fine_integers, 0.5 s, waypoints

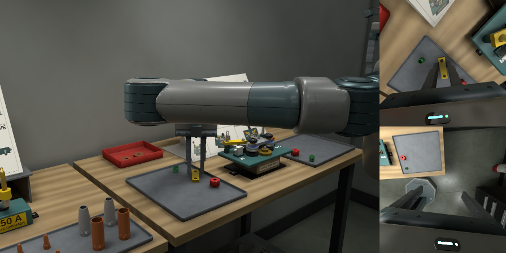R 433 -349 321, 0 0 -100, 0 -100 0, 128. L 533 357 27, -1 0 -100, -46 -89 0, 30. Base. Camera -433 881 499, 85 -44 -29, -46 -89 1
43322,-34901,32101,-31413,-5,31,12800,53318,35731,2670,30493,-7405,-88,2958,0,0,0

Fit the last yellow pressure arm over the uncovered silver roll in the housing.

43322,-34903,32099,-31413,-15,19,12800,53358,35731,2018,30492,-7403,-86,0,-4,-6,2
